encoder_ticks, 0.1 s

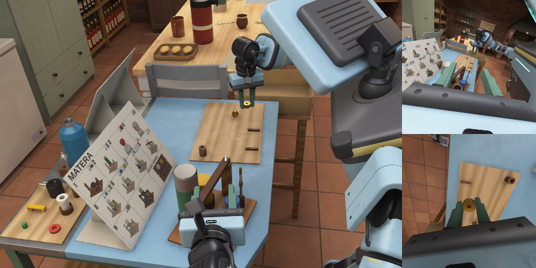R joints 91 63 -50 112 -93 112 -72, 444 -356 215, -1 -1 -100, 89 46 -2, 27. L joints 43 51 17 117 -49 75 -36, 407 281 384, 20 -98 -7, -98 -20 5, 57. Torso joints 430. Base. Camera 254 812 909, 25 -78 -57, -96 -25 -8
3079,2760,1477,3324,993,3323,1229,27,2534,2630,2244,3376,1486,2902,1640,57,430,0,0,2048

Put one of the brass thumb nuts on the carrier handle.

3229,2721,1383,3306,1062,3344,1182,16,2534,2630,2245,3376,1486,2903,1640,57,430,0,0,2048
